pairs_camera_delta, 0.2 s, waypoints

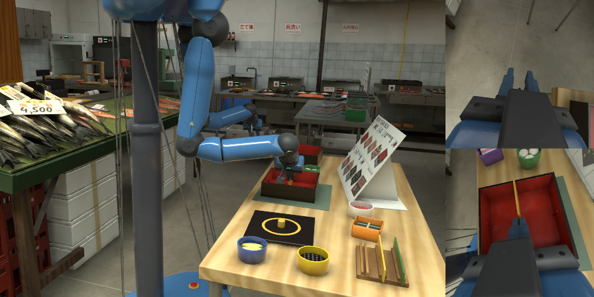R 257 103 1436, 20 52 83, 95 10 -29, 3. L 176 -76 2078, 20 50 84, 95 10 -29, 27. Base. Camera 1345, 2 -97 -25

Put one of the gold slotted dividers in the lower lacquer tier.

R: position x=+0 y=+5 z=+1 rotation rx=+0.0 ry=+0.1 rz=+0.0 grip=-3 | base forward=+0 left=+0 turn_left=+0.0
